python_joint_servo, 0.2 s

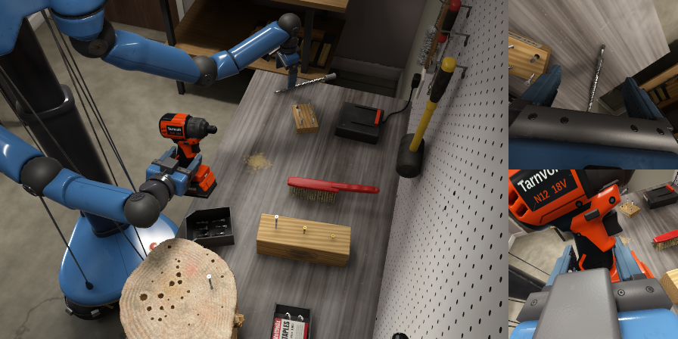R joints -39 57 52 74 -104 -70, 421 322 328, -70 63 -33, 69 72 -8, 60. L joints 93 44 64 -4 -107 -7, 39 810 108, -8 2 -100, -100 5 8, 94. Torso joints 738. Base. Camera 1134 204 1214, -55 24 -80, 42 91 -2
right.servo_j([-0.677, 0.990, 0.911, 1.295, -1.823, -1.222])
right.gripper.move(0.060)
left.servo_j([1.615, 0.768, 1.117, -0.076, -1.862, -0.119])
left.gripper.move(0.094)
torso.move(0.738)
base.move(0.000, 0.000, 0.000)

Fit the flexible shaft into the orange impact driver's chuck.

right.servo_j([-0.676, 0.985, 0.925, 1.302, -1.823, -1.217])
right.gripper.move(0.050)
left.servo_j([1.617, 0.765, 1.121, -0.075, -1.864, -0.120])
